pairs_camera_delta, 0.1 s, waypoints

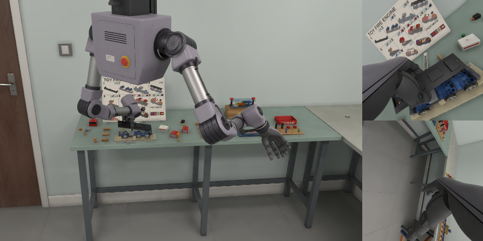R 419 159 1554, 32 92 -21, 57 -1 82, 96, tips 15 -12 123, 26 105 124, 5 106 125, -16 106 122, -40 102 103. L -298 37 2111, -3 92 39, 17 39 -90, 31, tips 18 -24 124, 23 -75 125, 5 -65 123, -12 -43 55, -28 -40 50. Base. Camera 934, 2 -92 -39

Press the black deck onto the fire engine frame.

R: position x=+1 y=-1 z=+0 | L: position x=+4 y=+12 z=-8 rotation rx=-0.2 ry=+0.7 rz=+0.1 grip=-18 thumb thumb_x=-2 thumb_y=-12 thumb_z=-3 index index_x=-1 index_y=+11 index_z=-2 middle middle_x=+0 middle_y=+1 middle_z=+0 ring ring_x=+0 ring_y=+0 ring_z=+1 little little_x=+0 little_y=+1 little_z=+1 | base forward=+0 left=+0 turn_left=+0.0
